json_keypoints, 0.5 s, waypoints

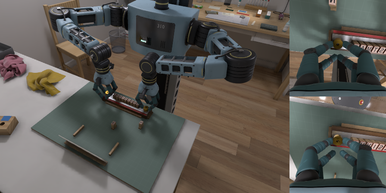R 379 -114 54, 0 0 -100, -14 99 0, 19, tips 19 -18 131, 19 18 131, -19 13 129, -19 -13 130. L 344 93 53, 0 0 -100, 10 -99 0, 18, tips 19 17 131, 19 -17 131, -19 -7 128, -19 6 127. Base. Camera 915 352 659, -67 -32 -66, -46 89 4
{"right": {"points": [379.4, -114.5, 173.8, 381.7, -133.8, 53.8, 376.2, -94.9, 53.8], "thumb": [18.7, -17.5, 131.1], "index": [18.6, 17.9, 131.5], "middle": [-18.6, 12.7, 129.4], "ring": [-18.6, -13.2, 129.9]}, "left": {"points": [344.5, 93.2, 173.4, 346.3, 74.3, 53.3, 342.2, 112.5, 53.4], "thumb": [18.9, 17.4, 130.7], "index": [18.6, -17.2, 130.9], "middle": [-18.6, -7.1, 127.7], "ring": [-18.6, 5.5, 127.5]}, "base": [0.0, 0.0, 0.000]}

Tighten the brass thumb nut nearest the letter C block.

{"right": {"points": [367.3, -134.2, 173.0, 356.4, -138.1, 53.0, 378.2, -129.4, 53.1], "thumb": [18.6, -10.5, 128.8], "index": [18.6, 5.6, 127.3], "middle": [-18.6, 8.0, 128.0], "ring": [-18.6, -8.3, 128.2]}, "left": {"points": [357.0, 112.7, 172.7, 345.6, 108.9, 52.8, 368.1, 116.8, 52.7], "thumb": [19.0, 12.1, 129.2], "index": [18.6, -8.6, 128.9], "middle": [-18.6, -9.9, 129.0], "ring": [-18.6, 8.5, 128.8]}, "base": [0.0, -0.1, 0.000]}
